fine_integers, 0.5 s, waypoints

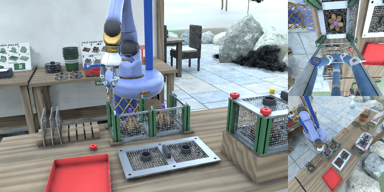R 406 -168 254, -1 -9 -100, 84 -54 4, 1, tips 0 -8 146, 6 2 146, -10 6 147. Base. Camera 1535 -316 584, -91 24 -33, 27 96 -3
40604,-16807,25408,26951,14622,-812,138,0,-764,14564,644,203,14556,-990,620,14683,0,0,0

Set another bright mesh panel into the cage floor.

40712,-16838,18977,27014,14505,-814,0,0,116,14112,-664,-402,13768,486,-272,13740,0,3,0
